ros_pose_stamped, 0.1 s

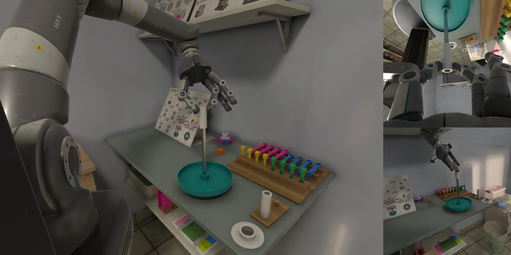R 446 -294 297, -56 -9 -82, 8 -100 6, 19, tips 0 -22 175, 30 95 177, 0 20 177, -30 94 176. Base. Camera -177 -198 444, 94 -9 -33, -11 -99 -4
pose: {position: {x: 0.4455, y: -0.2938, z: 0.2969}, orientation: {x: 0.954, y: 0.029, z: -0.297, w: 0.040}}
gripper: {position: 0.0188}
thumb: {thumb_x: 0.0000, thumb_y: -0.0220, thumb_z: 0.1746}
index: {index_x: 0.0303, index_y: 0.0945, index_z: 0.1765}
middle: {middle_x: 0.0000, middle_y: 0.0201, middle_z: 0.1771}
ring: {ring_x: -0.0303, ring_y: 0.0942, ring_z: 0.1763}
base: {forward: 0.0000, left: 0.0000, turn_left: 0.000}

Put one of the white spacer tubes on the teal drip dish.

pose: {position: {x: 0.4456, y: -0.2938, z: 0.2610}, orientation: {x: 0.954, y: 0.029, z: -0.294, w: 0.041}}
gripper: {position: 0.0041}
thumb: {thumb_x: 0.0000, thumb_y: 0.0026, thumb_z: 0.1635}
index: {index_x: 0.0303, index_y: 0.0950, index_z: 0.1762}
middle: {middle_x: 0.0000, middle_y: -0.0185, middle_z: 0.1567}
base: {forward: -0.0001, left: 0.0000, turn_left: 0.000}
